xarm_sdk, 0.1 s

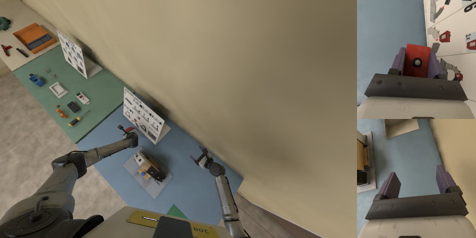R 323 -98 960, 48 66 -58, 81 -59 0, 80. L 408 430 900, 50 53 -68, 73 -68 0, 45. Base. Head 10 68. Camera 216 10 1803, 37 7 -93, 17 -98 0
right.set_servo_cartesian([323.5, -97.7, 960.0, -179.6, -54.9, 53.6])
right.set_gripper_position(721)
left.set_servo_cartesian([408.1, 430.3, 899.7, -179.6, -46.9, 46.5])
left.set_gripper_position(404)
base.move(0.0, 0.0, 0.0)
head.move(10.0, 68.0)

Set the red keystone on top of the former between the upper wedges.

right.set_servo_cartesian([323.6, -97.7, 960.0, -179.6, -54.9, 53.6])
left.set_servo_cartesian([414.7, 402.6, 940.0, -179.6, -46.8, 44.2])
left.set_gripper_position(316)
